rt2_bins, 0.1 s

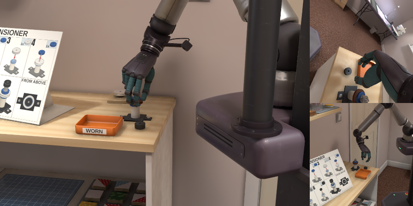R 487 169 891, 13 9 -99, -61 79 -1, 37, tips 15 21 124, 24 72 125, 7 73 125, -10 40 61, -22 39 55. Base. Camera -649 593 1266, 88 -37 -30, -39 -92 0

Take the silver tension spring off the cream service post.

0 146 124 130 131 123 112 160 128 128 128 128 128 128 128 128 128 128 128 128 128 128 128 128 128 128
